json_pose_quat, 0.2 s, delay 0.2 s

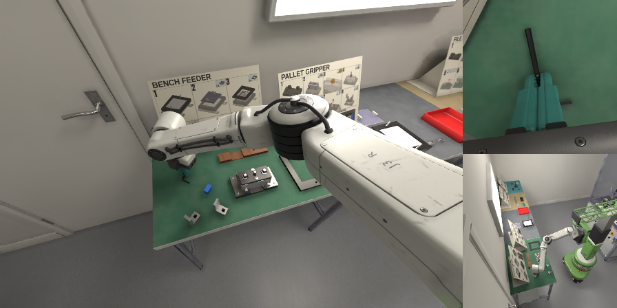R 920 193 13, 0 0 -100, -71 -70 0, 5. Base. Head -22 50. Camera 514 167 569, 59 -23 -77, -37 -93 0
{"arm": {"position": [0.920, 0.193, 0.013], "rotation": [0.001, -0.923, 0.385, 0.001], "gripper": 0.005}, "base": [0.000, 0.000, 0.000], "head": [-0.377, 0.881]}

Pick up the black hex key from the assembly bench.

{"arm": {"gripper": 0.018}, "head": [-0.379, 0.879]}
